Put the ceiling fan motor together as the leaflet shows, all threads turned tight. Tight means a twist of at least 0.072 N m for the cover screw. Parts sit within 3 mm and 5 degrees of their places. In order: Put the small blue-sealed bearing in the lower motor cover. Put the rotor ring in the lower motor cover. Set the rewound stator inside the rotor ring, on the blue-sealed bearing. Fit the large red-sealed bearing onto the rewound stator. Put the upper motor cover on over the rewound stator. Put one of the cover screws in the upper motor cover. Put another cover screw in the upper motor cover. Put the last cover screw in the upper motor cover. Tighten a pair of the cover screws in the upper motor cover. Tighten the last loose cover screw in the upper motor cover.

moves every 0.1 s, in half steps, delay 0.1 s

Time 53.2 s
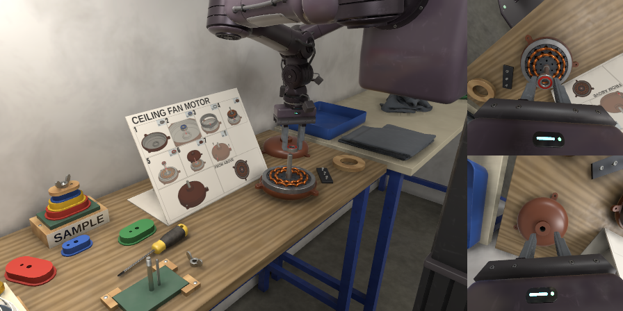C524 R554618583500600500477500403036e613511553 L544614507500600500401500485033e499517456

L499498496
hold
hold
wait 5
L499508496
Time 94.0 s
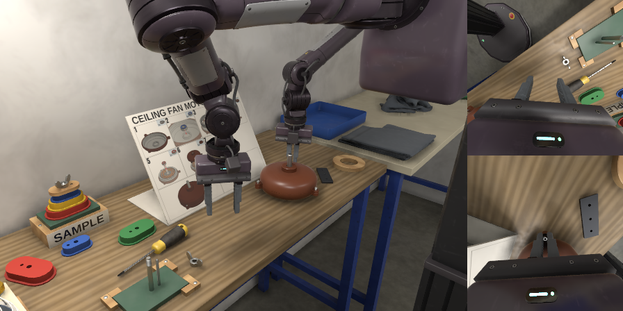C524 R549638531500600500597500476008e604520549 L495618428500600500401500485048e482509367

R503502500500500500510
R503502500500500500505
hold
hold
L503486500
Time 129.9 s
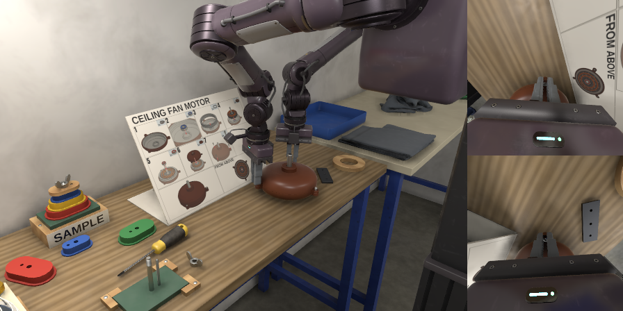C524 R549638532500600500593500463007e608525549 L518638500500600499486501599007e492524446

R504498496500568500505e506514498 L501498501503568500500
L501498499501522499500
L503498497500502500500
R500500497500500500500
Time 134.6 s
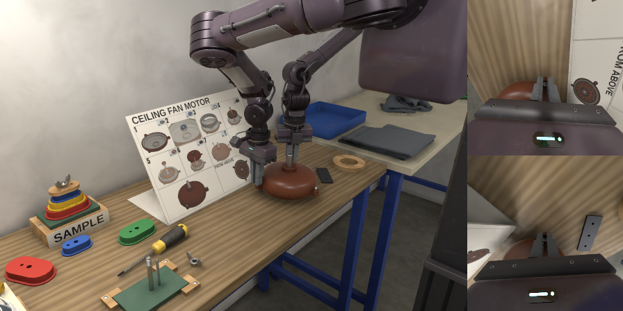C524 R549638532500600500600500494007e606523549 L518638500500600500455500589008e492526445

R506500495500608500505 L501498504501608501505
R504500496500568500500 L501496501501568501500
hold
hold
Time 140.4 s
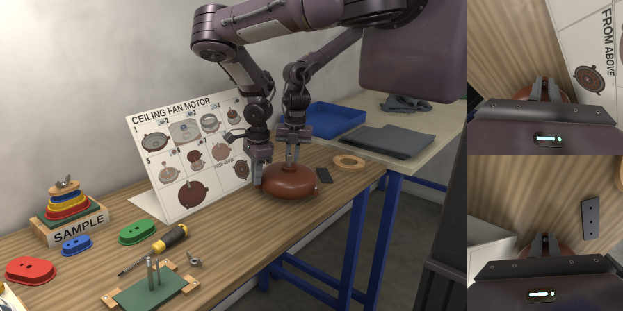C524 R549638532500600500600500500009e604521549 L518638500500600500450500587012e491528443

R500498497500484500500 L500500497500486500500
R503498497500546500500 L499500501501546501500
R506498498500594500500 L500500503501594501500e507468526
R507498496500614500500 L500500503500614500500
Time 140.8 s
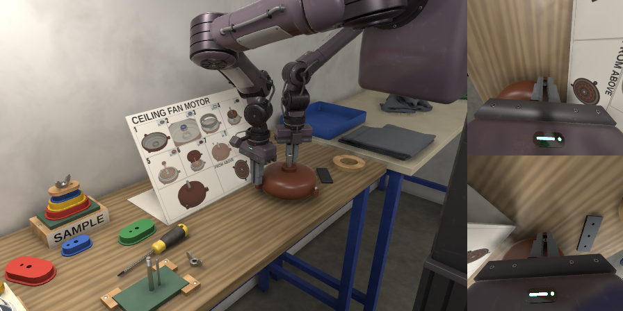C524 R549638532500600500600500495008e606523549 L518638500500600500455500589007e492526444

R506498495500610500510 L501500504500608500505
R504498496500568500505 L501500501501566501500
L501500499501524501500
hold
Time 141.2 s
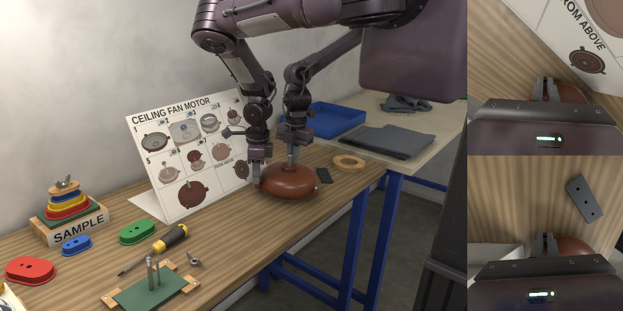C524 R550638532500600500577500437008e610528549 L518638501500600500516500599007e493521448

hold
L500498497500498500500
hold
hold
hold
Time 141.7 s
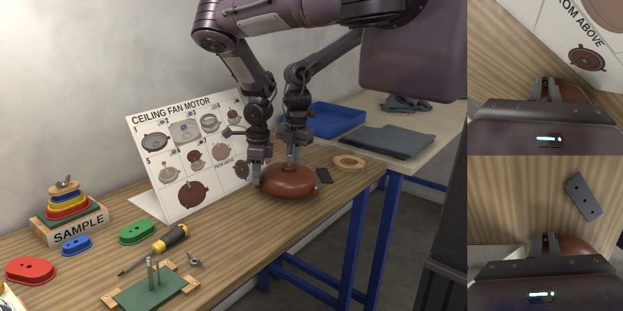C524 R550638532500600500578500437013e610527549 L518638501500600500516500599012e493522448

R499498499500452500500e482484500 L502498496500450500500
R496498501500402500500 L502498493500402500500e495528483
R492498499500384500500 L499500490500386500500
R495498497500392500487 L501500492500392500487
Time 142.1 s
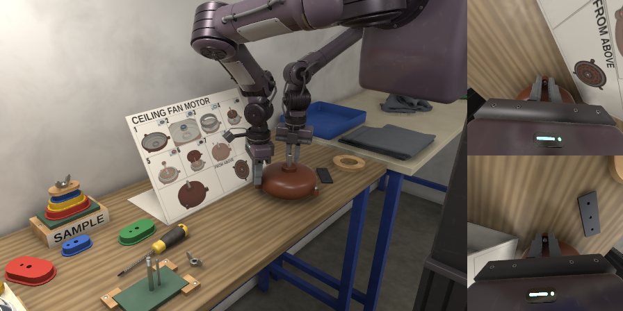C524 R549638532500600500599500490013e605522549 L518638500500600500459500591012e492526444

R497498497501434501500 L502500493500432500500
R500498497501486501500 L502498496500486500500
R506500498500546500500 L500498500500546500500
R506500498500592500500e516524500 L501498504500592500500e508468527
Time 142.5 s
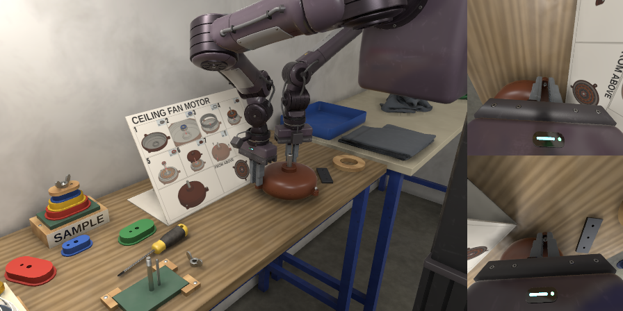C524 R549638532500600500600500504008e605522549 L518638499500600500446500584008e492528443

R507500496500612500500 L501500504500614500500
R507500496500608500505 L501498504501610501505
R504498496499568501500 L503498503501568501500
R503498497500524500500
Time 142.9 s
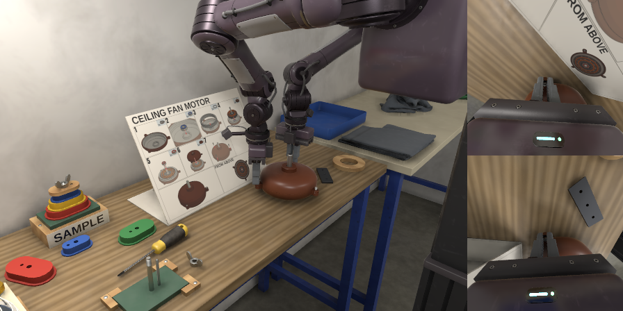C524 R550638532500600500579500438007e610527549 L518638501500600500515500599007e493522448

R501498499 L503498497
R500500497500490500500 L499500496500490500500
R499498499500450500500e483484502 L499500496500450500500e499514490
R496498501500408500500 L499498493500408500500
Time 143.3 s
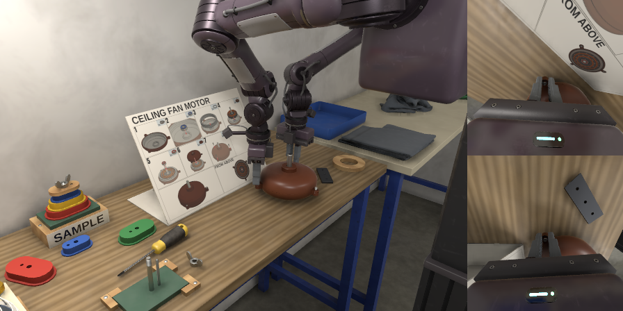C524 R550638532500600500587500450013e609526549 L518638501500600500500500600012e493523447

R492498499500388500500 L502498490501388499500
R495498497500392500488 L502500490501392499488e494534476
R497498497501434501500 L502500493500432500500e501516492
R500498497501486501500 L500498497500484500500
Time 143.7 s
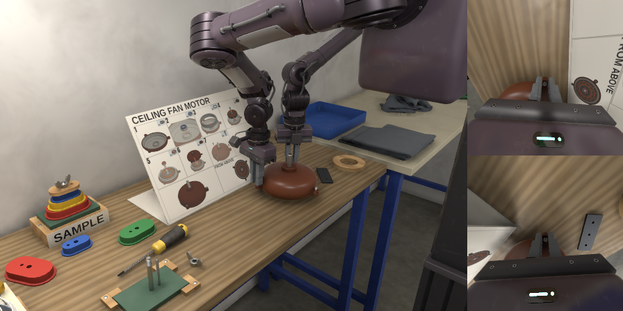C524 R548638532500600500598500518009e604521549 L518638499500600500435500576012e491529442

R504498499500546500500e504510499 L501498501500546500500
R506500498500592500500 L500498503500594500500
R507500496500612500500 L501498504500614500500
R507500496499610501510e520528498 L501498504501608501505
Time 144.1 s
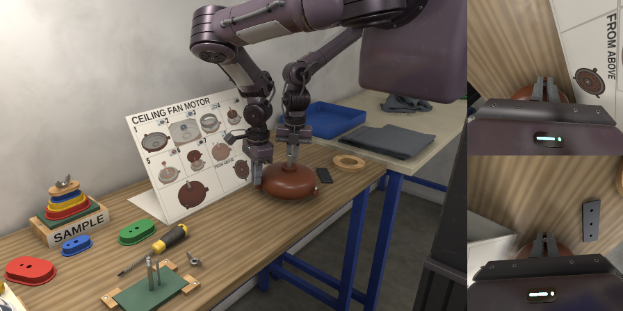C524 R549638532500600501593500463007e608525549 L518638500500600500486500599007e492524446

R504498496499568501505 L501498501501566501500
R503498497500522500500 L501498499500522500500
hold
R501498499500490500500 L503498497500490500500
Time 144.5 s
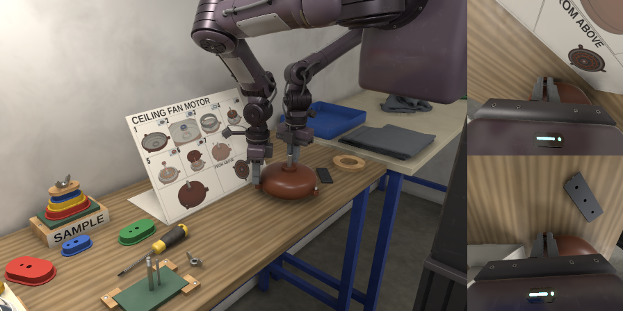C524 R550638532499600500578501437011e610527549 L518638501500600500516500599007e493522448

R499500499500450500500 L502498496500450500500e499512493
R496498501500408500500 L502498493500408500500
R494498500501388499500 L503500492500388500500
R495498497501392499488 L502500490500392500487
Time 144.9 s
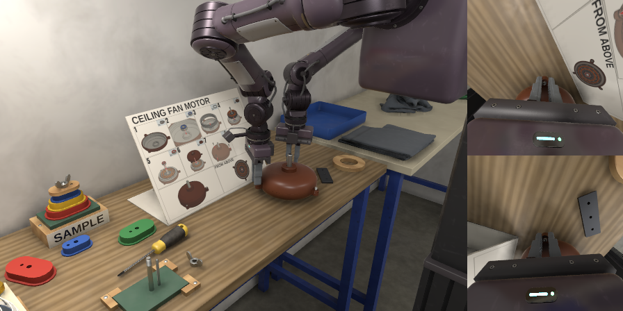C524 R549638532500600500599500490012e606523549 L519638500500600500459500591013e492527444

R497498497500434500500 L499500493500432500500
R500498497500486500500 L500500497500484500500e501500501
R503498497500546500500e504510499 L501498501500546500500
R506498498500592500500 L500498503500594500500
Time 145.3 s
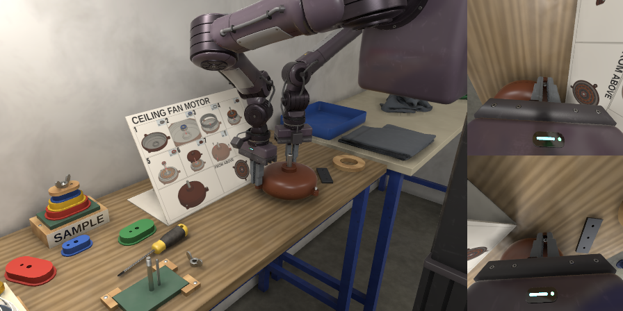C524 R549638532500600500599500512008e604521549 L518638499500600500439500579008e492529442

R507498496499614501500 L501498504500614500500
R506498495499610501510e520528498 L501498504501608501505
R504498496500566500505 L501498501503566500500
R503498497500522500500 L501498499501522499500
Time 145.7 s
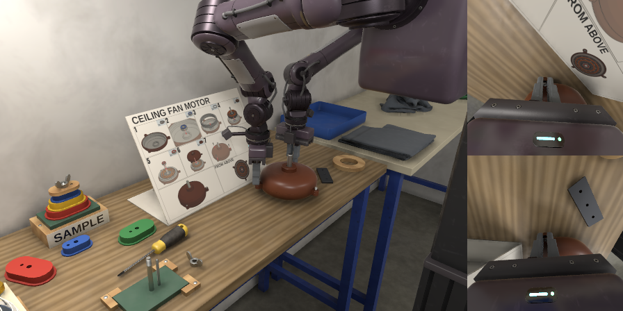C524 R550638532500600500578500438013e609527549 L518638501500600500514500599008e493522448

R500498497
R500498497500490500500 L502498496500490500500
R499498499500450500500 L500498494500450500500e499514493
R496498501500408500500 L500498494500408500500
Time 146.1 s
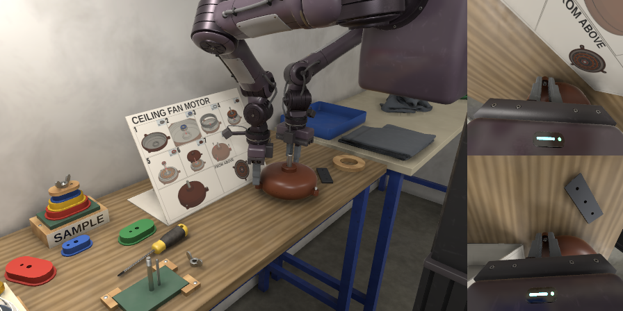C524 R550638532500600500587500450013e609526549 L518638501500600500500500600013e493523447

R494498500501388501500 L501498492500388500500
R495498497503392500487 L502500490500392500487e497530481
R497498497501434499500 L502500493500434500500e501518492
R500498497500478500500 L502498496500478500500
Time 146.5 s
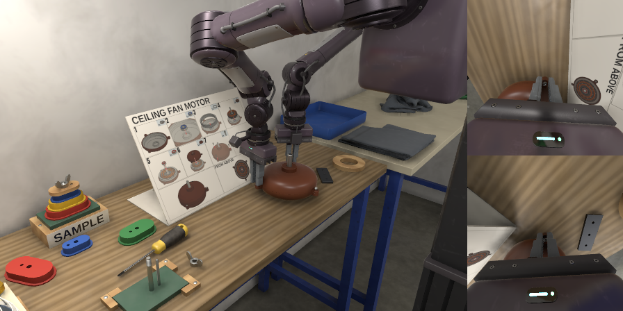C524 R549638532500600500598500518008e604521549 L518638499500600500435500576013e492529442

L500498497
hold
R500500497500500500500
hold
hold
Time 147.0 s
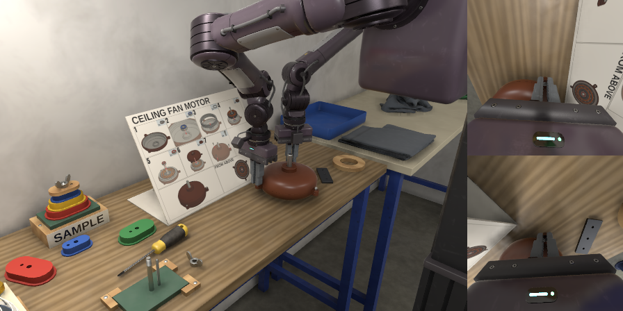C524 R548638532500600500598500519007e604521549 L518638499500600500434500575007e491529442

hold
R503500497500548500500e504510499 L500500500500548500500
R506500498500598500500 L500500503500598500500
R507500496499616501500 L498500504501614501500
R506500495499610501510 L501498504501608501510e511468528
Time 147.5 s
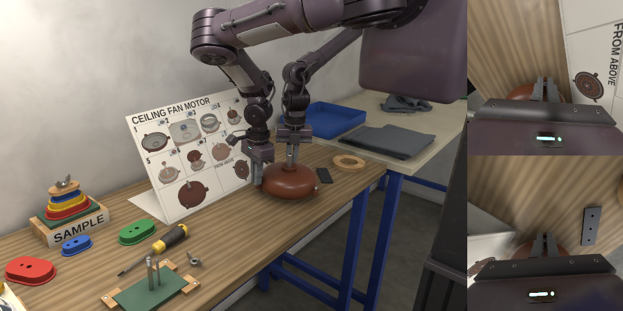C524 R549638532500600500599500484007e606523549 L518638500500600500465500594007e492526445

R503498495500568500505 L501498501500568500505
R502498496500524500500
R500498497
R500500497500490500500 L500498497503490500500
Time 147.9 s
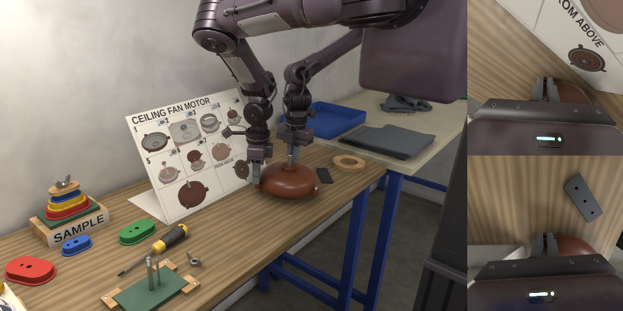C524 R550638532500600500578500437014e610528549 L518638501500600499516501599008e493522448

R499498499500450500500e482484500 L500500494501450501500
R496498501500408500500 L501500492500408500500
R493498501500388500500 L502500490499388499500e496536477
R495498497501392499488 L501498492500392500488e498528483
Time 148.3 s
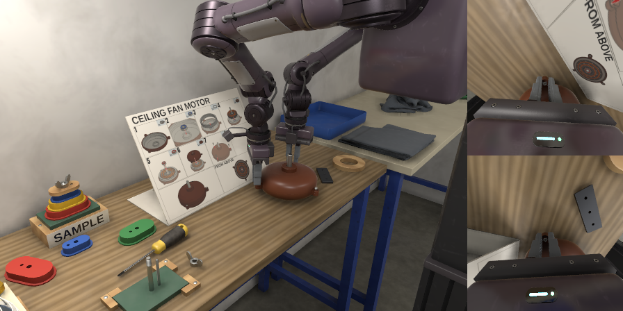C524 R549638532500600500595500468012e607525549 L518638500500600500480500598012e492525445

R497498497501434501500 L500498494500432500500
R500498497501486501500 L500500497500484500500
R503498497500546500500 L499500499500546500500
R506500498500592500500 L499500501500594500500
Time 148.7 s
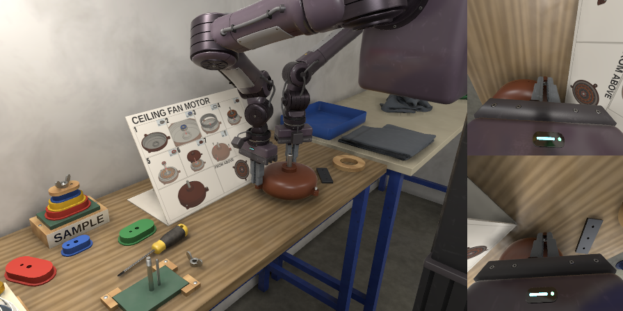C524 R549638532500600501599500513007e605522549 L518638500500600500439500579007e492528443

R507500496499612501500e520530498 L498500504501614501500
R506500495499608501510e517524498 L500498503501608501510
R504498496500568500505 L499498501501566501505
L499498499500522500500
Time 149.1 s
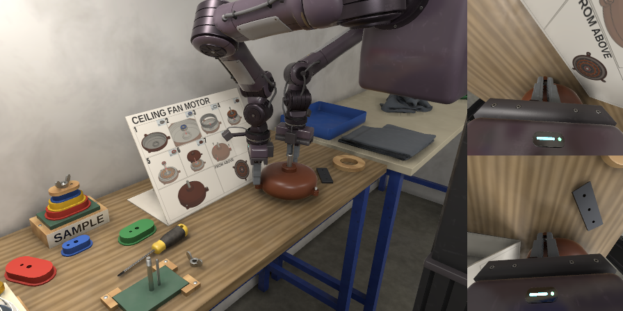C524 R550638532500600500580500440007e609527549 L518638501500600500512500599007e493522448

hold
R500498497500490500500 L500498497500492500500
R499498499500450500500 L502498496501450501500
R494498500500408500500 L502500493500408500500e495526483
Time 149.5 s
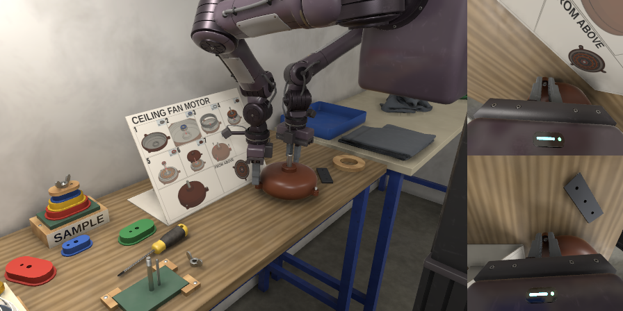C524 R550638532500600500582500443012e609526549 L518638501500600500508500600012e493523447

R494498500500390500500 L502500490500388500500
R493498498500392500488 L502498490500392500488
R497498497500432500500 L502500493500434500500
R500500497501486501500 L500500497500486500500
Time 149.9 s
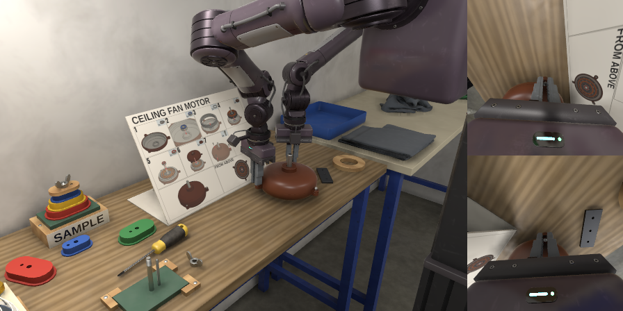C524 R549638532500600500599500516007e604521549 L518638499500600500437500578007e492530442

R503500497501546501500e504510499 L500500500500546500500
R506500498500594500500 L499500501500592500500
R507500496500614500500 L498500504500614500500e511462533
R506500495500610500510 L500500503501610501510
